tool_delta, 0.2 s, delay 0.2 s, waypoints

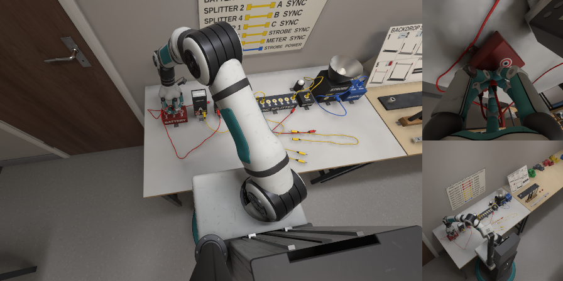R -188 714 523, -1 96 -29, -1 -29 -96, 7, tips 0 -12 142, 10 -4 142, 7 8 142, -7 9 141, -11 -3 142. Base. Camera 1539, 0 89 45, 100 0 0

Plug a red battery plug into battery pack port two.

R500501498500500500510t500520485i470510473m481475473r519475473l531508473 B501499500
